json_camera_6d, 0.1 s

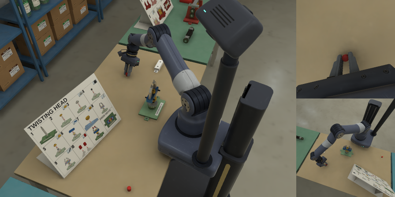R -132 -159 1703, -24 85 46, -78 -45 43, 17. Base. Camera 1152, 0 -69 -73
{"arm": {"position": [-0.132, -0.159, 1.703], "rotation": [-0.574, 0.262, -0.776, -0.784, -0.450, 0.428], "gripper": 0.017}, "base": [0.000, 0.000, 0.000]}

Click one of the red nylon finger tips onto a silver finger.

{"arm": {"position": [-0.128, -0.169, 1.683], "rotation": [-0.574, 0.262, -0.776, -0.784, -0.450, 0.428], "gripper": 0.000}, "base": [0.000, 0.000, 0.000]}
